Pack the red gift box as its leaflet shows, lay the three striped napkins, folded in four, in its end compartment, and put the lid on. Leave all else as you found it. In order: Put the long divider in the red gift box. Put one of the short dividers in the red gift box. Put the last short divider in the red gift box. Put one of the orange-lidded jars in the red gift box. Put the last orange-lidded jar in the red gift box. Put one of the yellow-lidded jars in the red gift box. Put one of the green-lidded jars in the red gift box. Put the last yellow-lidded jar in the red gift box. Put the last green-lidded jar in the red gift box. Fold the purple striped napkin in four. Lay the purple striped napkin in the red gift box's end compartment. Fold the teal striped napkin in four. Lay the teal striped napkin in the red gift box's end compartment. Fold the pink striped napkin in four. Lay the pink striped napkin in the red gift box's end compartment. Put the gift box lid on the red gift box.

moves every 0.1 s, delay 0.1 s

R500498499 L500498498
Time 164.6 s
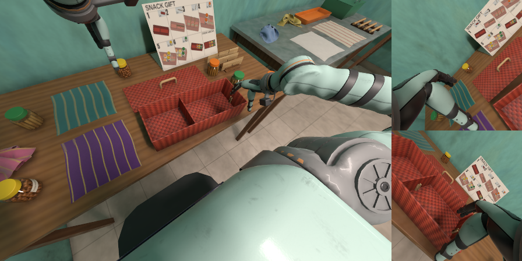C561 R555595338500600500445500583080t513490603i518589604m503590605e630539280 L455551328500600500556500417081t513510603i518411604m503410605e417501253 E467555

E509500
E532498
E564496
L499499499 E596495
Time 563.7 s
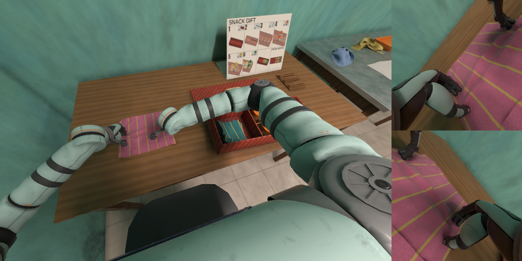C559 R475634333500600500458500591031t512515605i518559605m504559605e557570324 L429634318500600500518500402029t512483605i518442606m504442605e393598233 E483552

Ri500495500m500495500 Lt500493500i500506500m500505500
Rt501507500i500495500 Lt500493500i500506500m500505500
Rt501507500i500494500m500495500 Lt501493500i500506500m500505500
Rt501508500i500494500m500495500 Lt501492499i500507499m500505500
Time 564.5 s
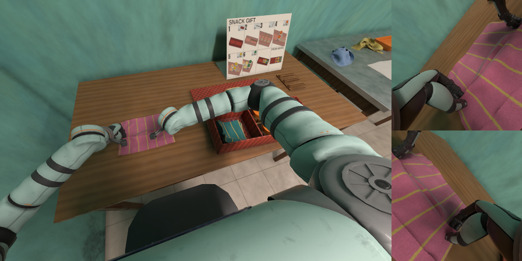C559 R475633333500600500458500591011t512523605i518546606m504547605e557570324 L428634318500600500518500402003t513471605i518457605m504455605e393598233 E483552

Ri500494499m500495500 Lt500494500i500504499m500505500
Rm500496500 Lt500498500i500502500m500502500
Rm500496500 Lt501491497i499505498m500503498
Rt500504500i499498499m499500500 Lt502485495i498510496m500505497
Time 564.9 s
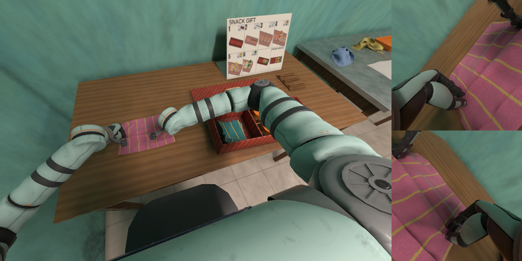C559 R475634333500600500458500591004t512523604i518540605m504541605e557570324 L429634318500600500518500402000t512470606i518458606m504458606e393597232 E483552

Rt501510498i499496498m500499499 Lt502482494i498511496m500506497
Rt502515496i499493496m500497498
Rt502515496i499493497
hold
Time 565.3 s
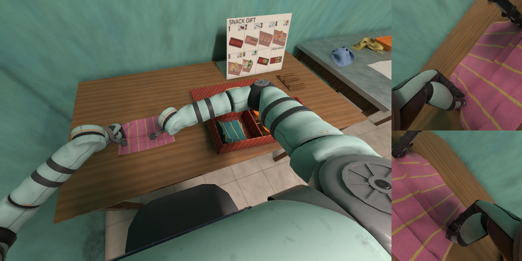C559 R475634333500600500458500591001t512525604i518536603m504540604e557570324 L429634318500600500518500402000t511469605i515458605m503459605e393598232 E483552

Ri498495497m500496498
R500501500t502515496 L500501500
R500498500i497494497 L500498500
R501495500m501496498 L500494499
R501490499 L500490499
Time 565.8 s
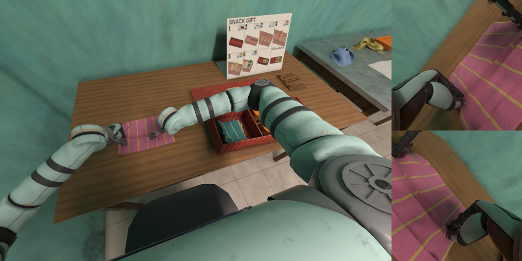C559 R475633332500600500458500591000t512525604i519536603m503539604e557570324 L429633318500600500518500402000t511469605i515458605m503459605e393597232 E483552

R501486498t502516495m501495498 L500486499
R501484499 L501484499
R501483499 L501483499
R501482499 L500482499
